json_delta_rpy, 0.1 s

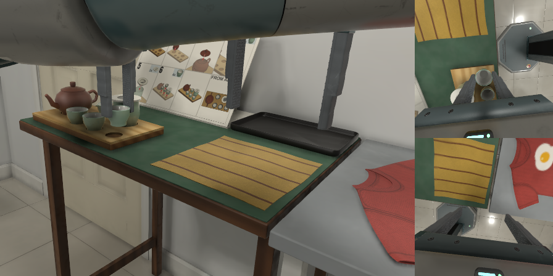R 396 -340 161, 0 0 -100, 0 -100 0, 128. L 428 32 83, 0 0 -100, -100 -2 0, 49. Base. Camera -40 -533 271, 77 54 -32, 59 -81 6

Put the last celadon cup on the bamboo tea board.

{"left": {"position": {"x": -0.1, "y": 1.2, "z": -1.7}, "grip": 0.33}}
